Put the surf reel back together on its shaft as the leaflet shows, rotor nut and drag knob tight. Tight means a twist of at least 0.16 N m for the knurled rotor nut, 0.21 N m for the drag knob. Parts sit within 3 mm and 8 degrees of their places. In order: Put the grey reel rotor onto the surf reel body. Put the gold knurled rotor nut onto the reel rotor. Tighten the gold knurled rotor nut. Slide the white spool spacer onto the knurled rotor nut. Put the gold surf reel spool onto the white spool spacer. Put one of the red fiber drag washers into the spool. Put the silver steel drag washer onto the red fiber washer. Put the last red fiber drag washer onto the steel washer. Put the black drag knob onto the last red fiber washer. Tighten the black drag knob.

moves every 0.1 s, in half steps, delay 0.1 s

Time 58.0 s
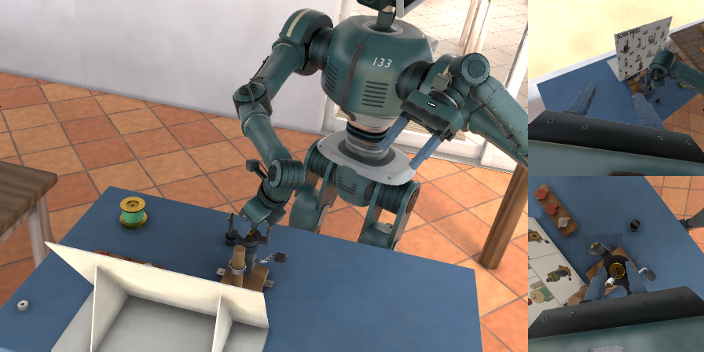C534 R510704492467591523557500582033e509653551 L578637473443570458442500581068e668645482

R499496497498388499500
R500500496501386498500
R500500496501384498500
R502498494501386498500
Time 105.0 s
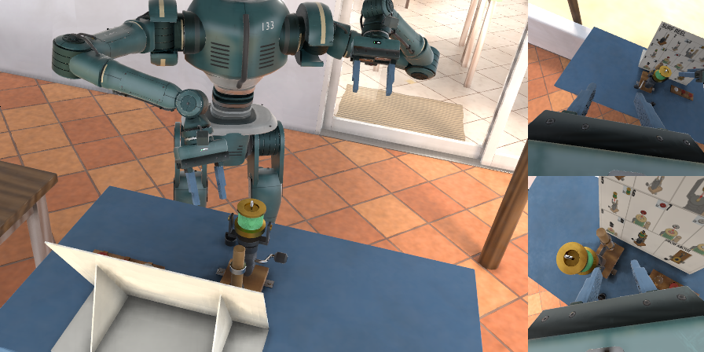C534 R486686491524585453410500455052e403628542 L578637545495570429400500507068e629644620

R419560503498514499500
R419560503498514499500
R418562500496512500500
R418562500496512500500
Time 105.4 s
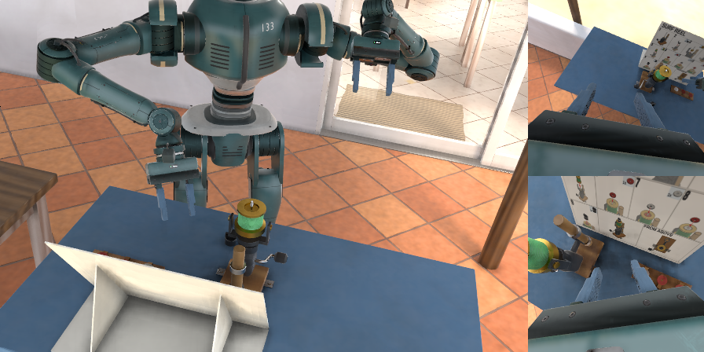C534 R469699491520584450407500464052e392634549 L578637545495570429400500507068e629644620

R420562501498512499500
R420560501498512499500e466518536
R418560500498512499500e469512535
R420558501496512499500e474516533
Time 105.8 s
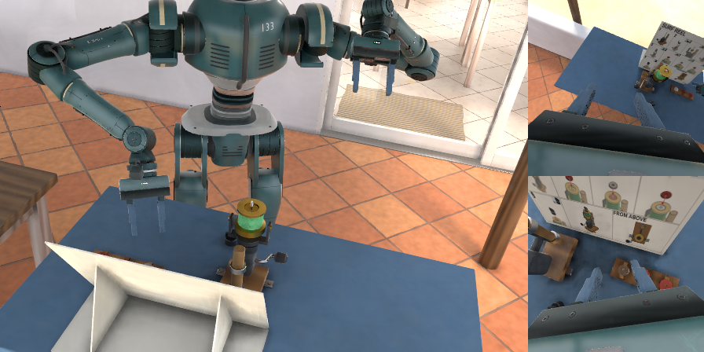C534 R451713491515583446404500473052e383639557 L578637545495570429400500507068e629644620

R435548500498510499500e482516525
R454534501498508499500e490510515
R477518499
hold
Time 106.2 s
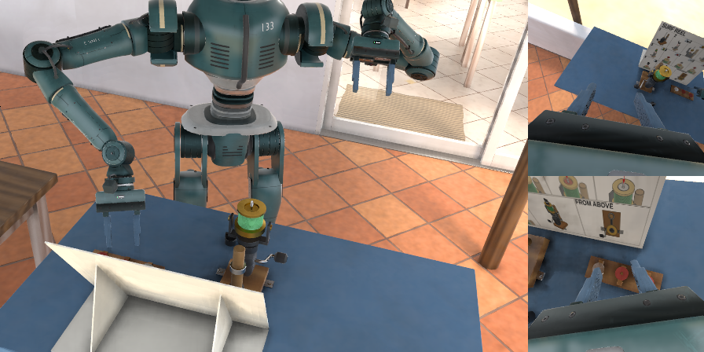C534 R437723492512582444402501480052e379642563 L578637545495570429400500507068e629644620

hold
hold
R502534501501502503500
R504566500
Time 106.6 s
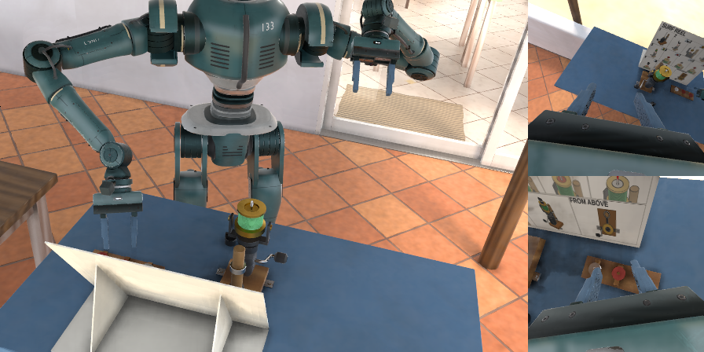C534 R436724491511582443402500481052e379642563 L578637545495570429400500507068e629644620

R504566501
R502544501
R501522503
hold
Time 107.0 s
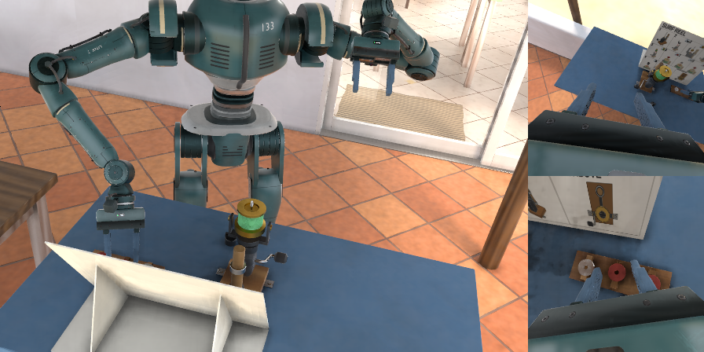C534 R437737491510582444402500481052e382648560 L578637545495570429400500507068e629644620

hold
hold
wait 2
R500504500
R500508500
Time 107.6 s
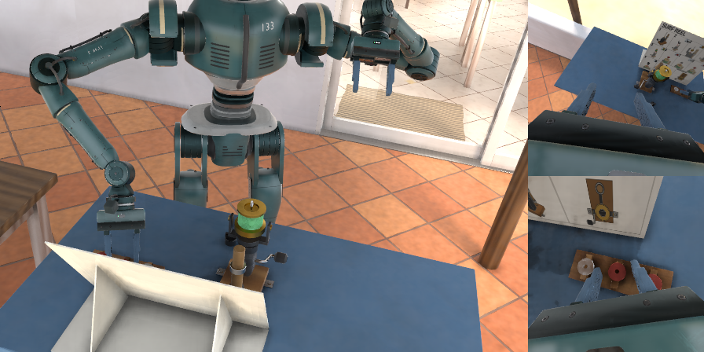C534 R437737492510582444402500481052e383649560 L578637545495570429400500507068e629644620

R500510500
R500510500
R500510500
R500510500
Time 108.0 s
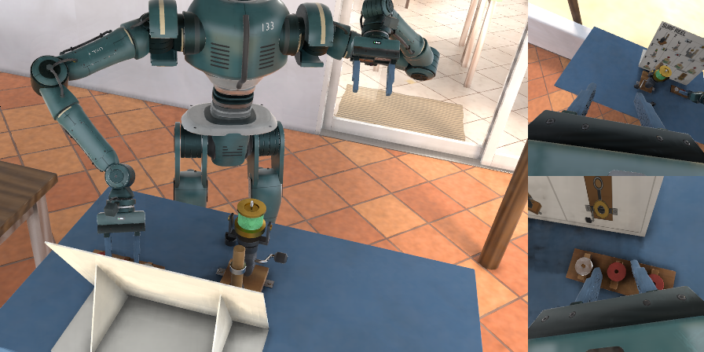C534 R437739492510582444402500481052e383650559 L578637545495570429400500507068e629644620

R500500500
hold
hold
hold
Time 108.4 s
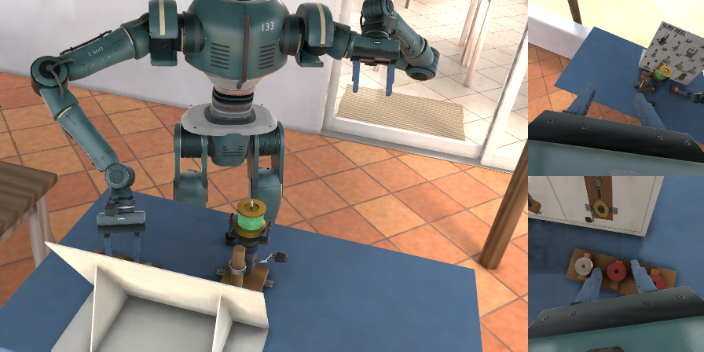C534 R437739492510582444402500481052e383650560 L578637545496570429400500507068e629644620

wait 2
R498496499
R498492499
R500492500
hold
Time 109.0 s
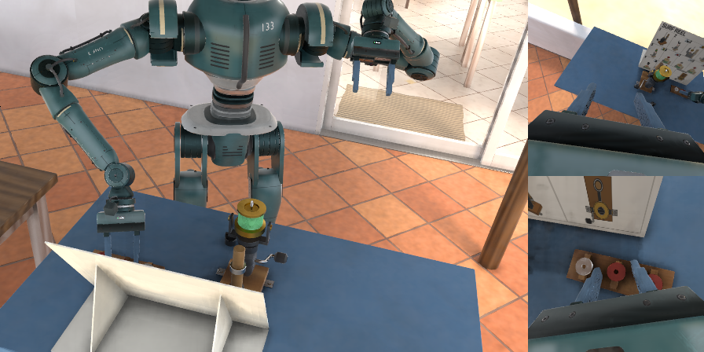C534 R437738492510582444402500481052e383649560 L578637545495570429400500507068e629644620

hold
hold
R500500500500500500460
R500500500500500500460
R500500500500500500460
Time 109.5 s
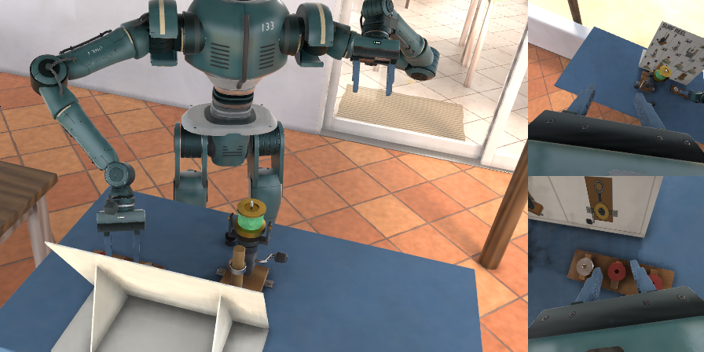C534 R437738492510582444402500481046e383649560 L578637545495570429400500507068e629644620

R500500500500500500463
hold
hold
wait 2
R500476500
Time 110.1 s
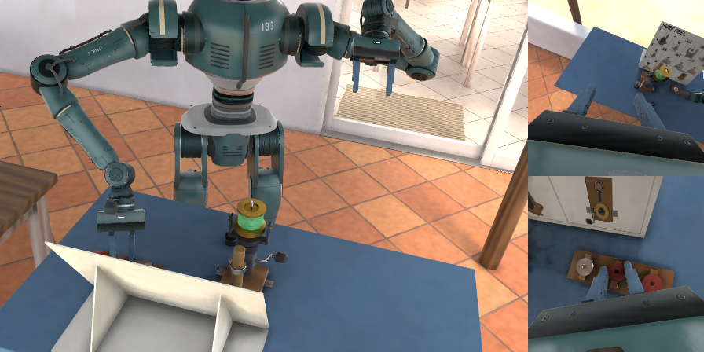C534 R437738492510582444402500481029e383649560 L578637545495570429400500507068e629644620

R504448500
R525430501500496500500
R549426502500492500500
R568430503502488501500e512472479
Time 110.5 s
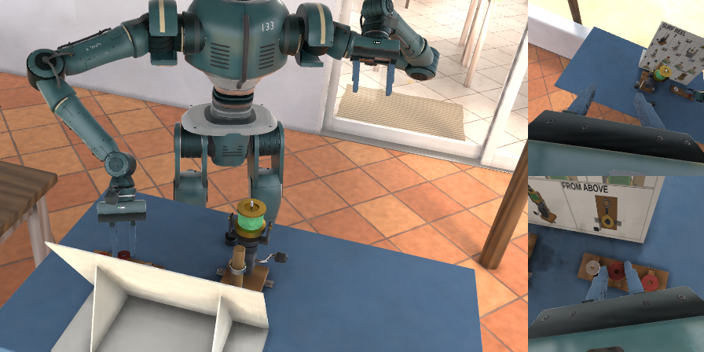C534 R439728492511582444402500480029e381646561 L578637545495570429400500507068e629644620

R580438505502488501500e520476471
R583440507500488500500e525482469
R583440507500486500500e530482467
R584440505500486500500e535482464
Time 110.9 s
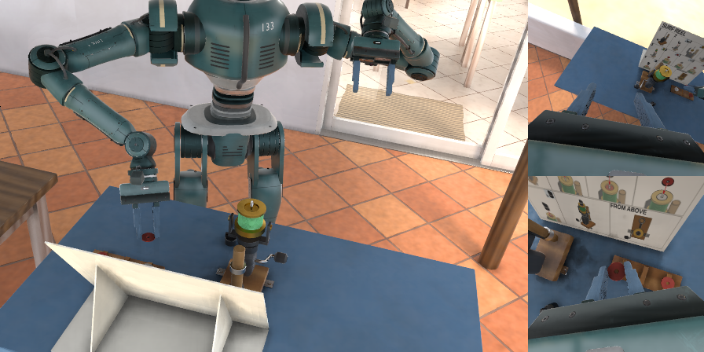C534 R455714493516582445404499472029e385641556 L578637545496570429400500507068e629644620

R583440507500486500500e540482464
R583440507501488498500e542478465
R583440507501488498500e544474464
R581440506500486500500e550474466
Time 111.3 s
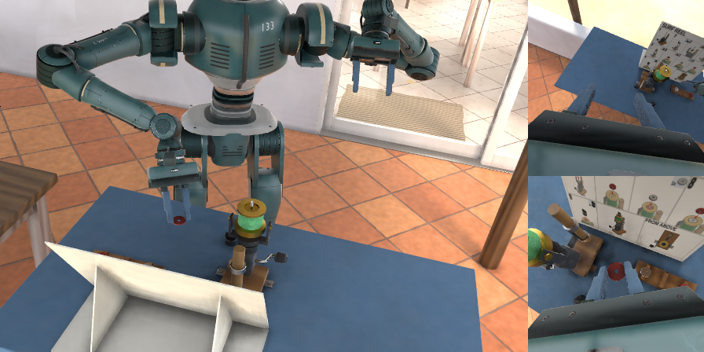C534 R473701495521582447407500462029e393637548 L578637545495570429400500507068e629644620

R581442506500486500500e554474467
R583440507500486500500e557472469
R583440507500486500500e558474471
R581440506501488498500e559470476
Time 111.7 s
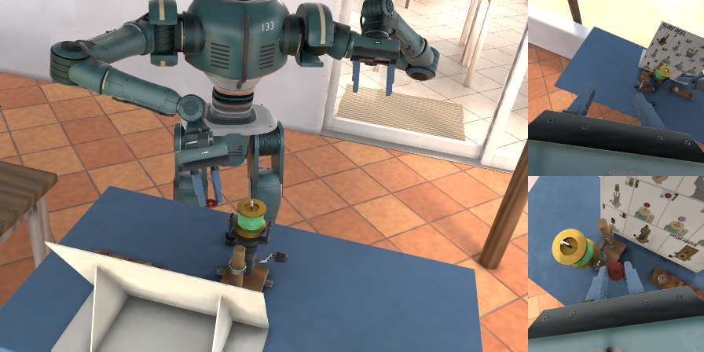C534 R491688496526582450412499453029e405631541 L578637545496570429400500507068e629644620

R578446505501488498500
R559474502498490499500
R535506494
R513514494
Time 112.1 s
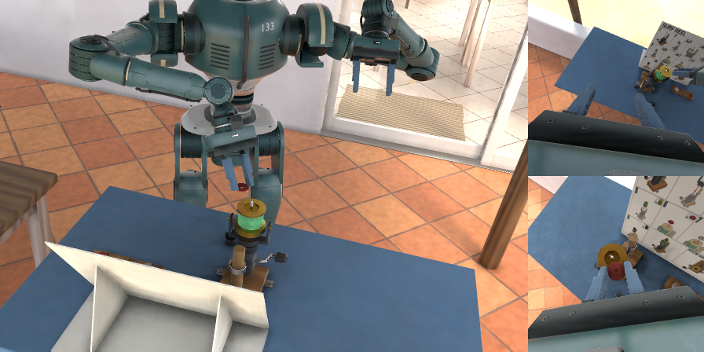C534 R507678497531582452416500446029e416626536 L579637545496570429400500507068e629644620

R503506497
hold
hold
R510502485
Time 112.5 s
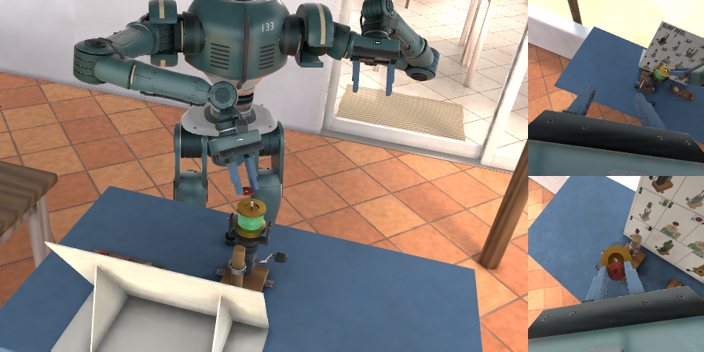C534 R509679496531582452416500445029e418627535 L578637545495570429400500507068e629644620

R520504471
R518508475
R510510485500500500500
R505508493
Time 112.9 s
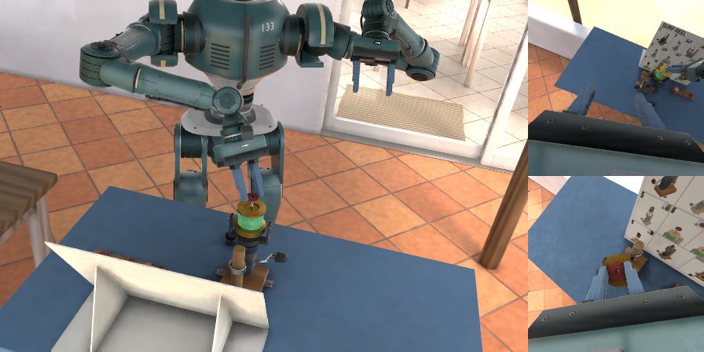C534 R512681492531582452416500445029e422628534 L579637545495570429400500507068e629644620

R501504498
hold
hold
R500502500
R500506500
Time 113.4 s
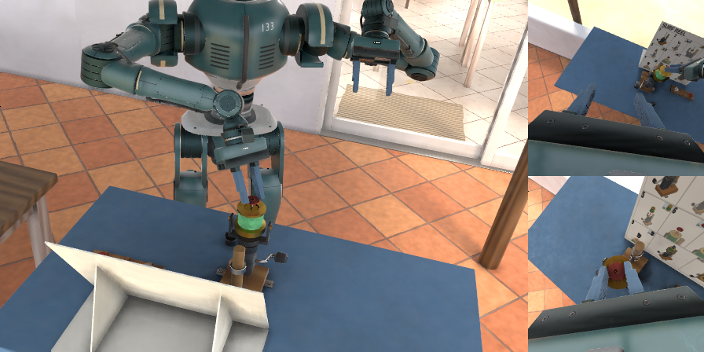C534 R512682491531582452416500445029e422628534 L578637545495570429400500507068e629644620

R500508500
R499510502
R499510502
R498510499
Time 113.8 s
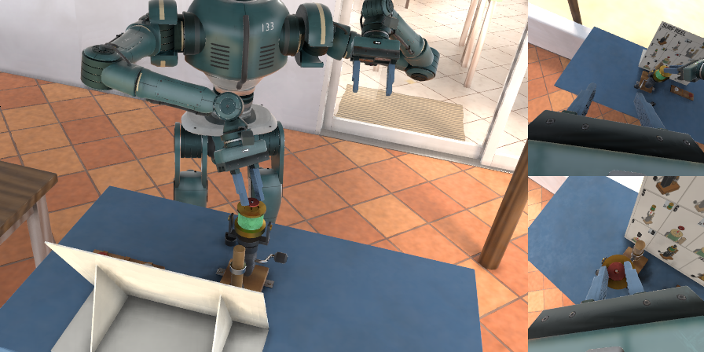C534 R512683491531582452416500445029e423629534 L578637545495570429400500507068e629644620

R500510500
R500510500
R500508500
hold
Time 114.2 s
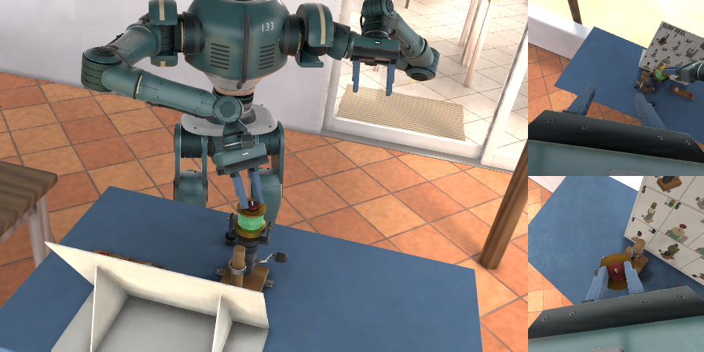C534 R512685491531582452416500445029e423630534 L578637545495570429400500507068e629644620

hold
R500504500502500501513
hold
hold
R498504499500500500500
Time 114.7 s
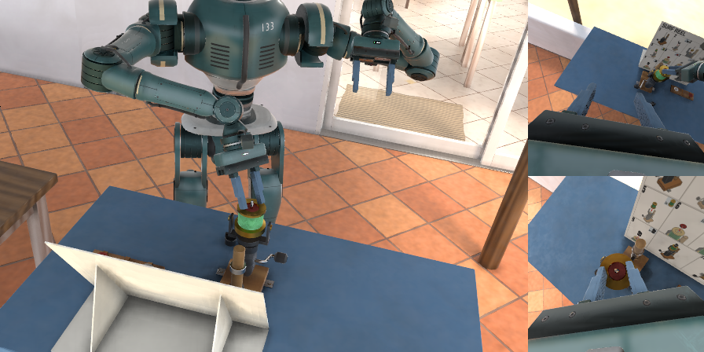C534 R512685491531582452416500445039e423631534 L578637545495570429400500507068e629644620

hold
hold
R496476499500500500510
R486454499500502500500
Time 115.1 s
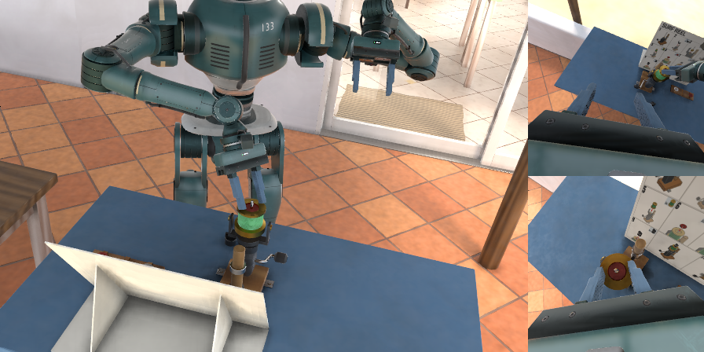C534 R512685491531582452416500445042e422631534 L578637546495570429400500507068e629644620

R449462497500508500500e458474514
R415494497500512500500
R405530495500516500500
R411560497500516500500
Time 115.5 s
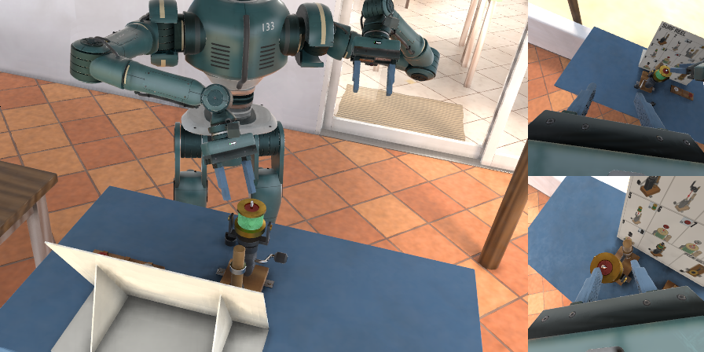C534 R502679491529582451414500450052e414627537 L579637545495570429400500507068e629644620

R417574498499516502500
R420576496499516502500
R419576498500516500500e455530527
R419576498500516500500e457526528
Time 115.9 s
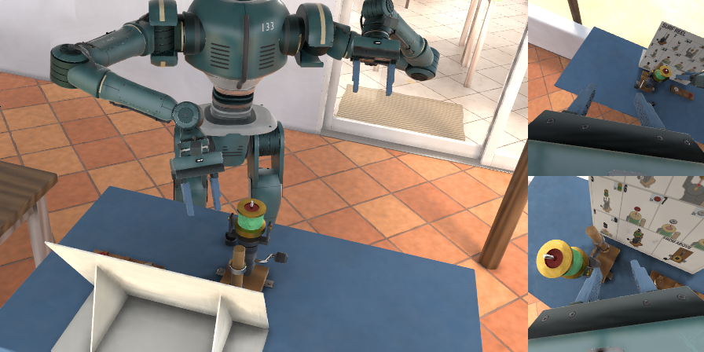C534 R483694490522582447408499460052e401634542 L578637545495570429400500507068e629644620

R419574498500516500500
R419576498502516501500
R420574496500516500500
R422574497500514500500
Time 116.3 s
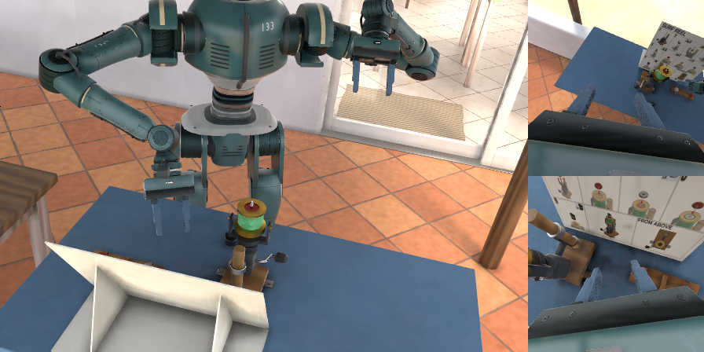C534 R466710490516582445404500472052e392641549 L578637545495570429400500507068e629644620

R436560499500512500500
R455542500499510502500e489512513
R477522499e497502503
hold
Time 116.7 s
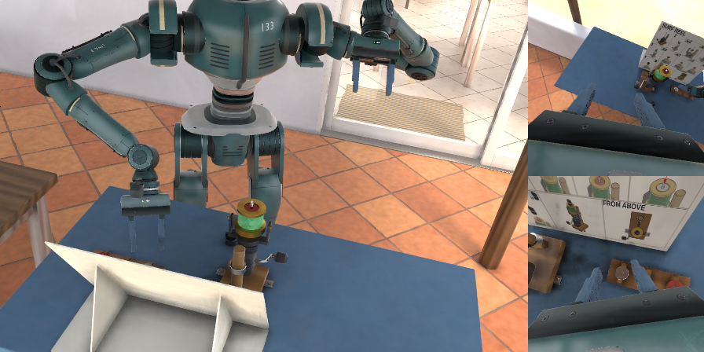C534 R452723489511582444402500481052e388645554 L578637545495570429400500507068e629644620

hold
hold
R503534499501500498500
R504566500
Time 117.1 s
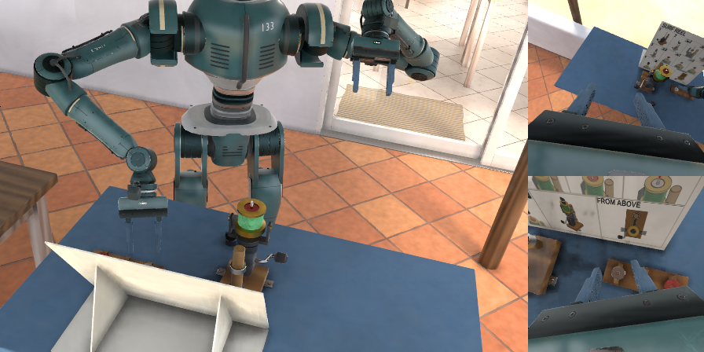C534 R451725489510582444402499481052e388645554 L578637545495570429400500507068e629644620

R504568501
R504548501
R502524501
R500508500
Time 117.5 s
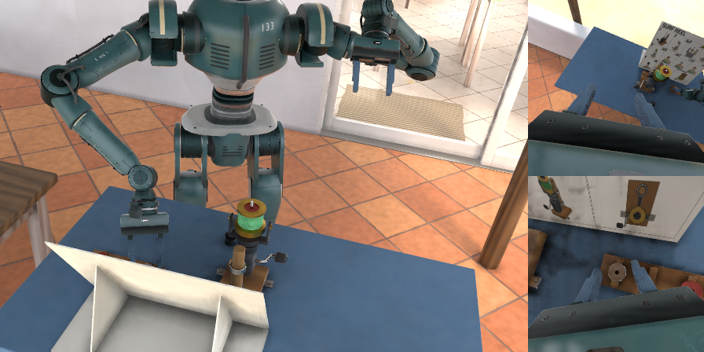C534 R452737489511582444402500481052e391652552 L578637545495570429400500507068e629644620

hold
hold
R500500500500500500460
R500500500500500500460
R500500500500500500460
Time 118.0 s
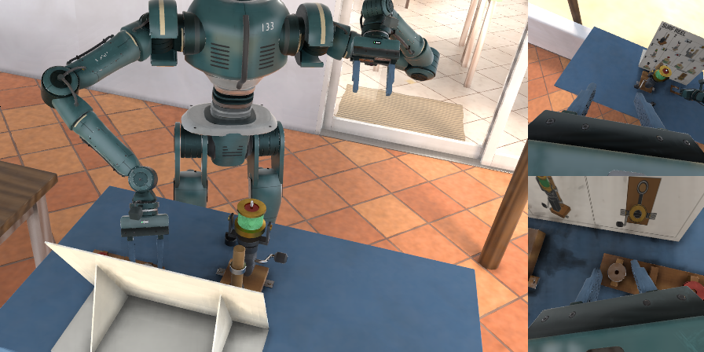C534 R452738489511582444402500481051e391653552 L578637545495570429400500507068e629644620

R500500500500500500460
R500500500500500500467
hold
hold
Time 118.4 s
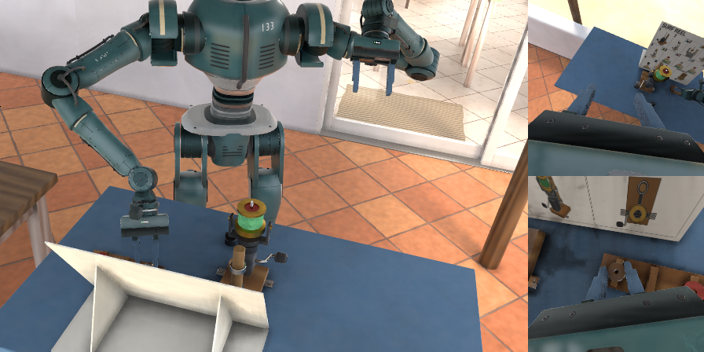C534 R452738489511582444402500481029e391653552 L578637545495570429400500507068e629644620

hold
R500474500e493484502
R504446501500498500500e486468503
R523428502500494500500e490462498
R543422506500492500500e498466493
